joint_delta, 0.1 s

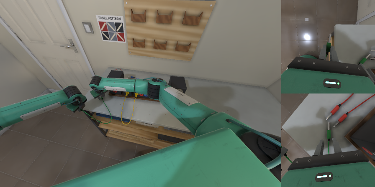R joints 71 -4 -85 60 -122 70 38, 692 153 44, 30 16 -94, 47 -88 0, 31. L joints 78 47 -98 103 -121 83 112, 607 298 52, 21 27 -94, 78 -63 -1, 14. Torso joints 645. Base. Camera 132 -20 634, 64 -19 -75, -28 -96 0

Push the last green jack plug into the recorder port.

R499491499484492502525500 L500500500500500500500486 B500500500
